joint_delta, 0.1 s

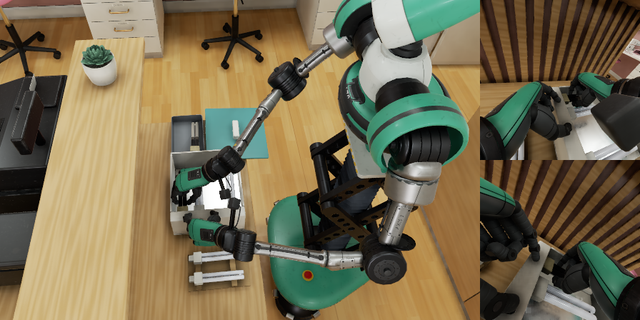R joints 44 1 -68 69 -6 -61 72, 551 106 80, 23 8 -97, 97 3 23, 10, tips 13 31 124, 15 68 126, 6 44 74, -10 40 66, -21 39 59. L joints 4 31 -9 97 69 -45 16, 495 169 110, 5 -75 -66, -100 -6 -1, 32, tips 16 -14 124, 15 -80 125, 6 -44 74, -10 -40 66, -22 -39 60. Torso joints 343. Base. Camera 426 716 1134, -4 -58 -81, -100 4 2

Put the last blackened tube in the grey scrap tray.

R505479498466502511500490t502503499i501492498m500500497r500500497l501500497 L503496494483501502487501t488500499i498499500m500500500r500500500l500500500 T499 B500500500
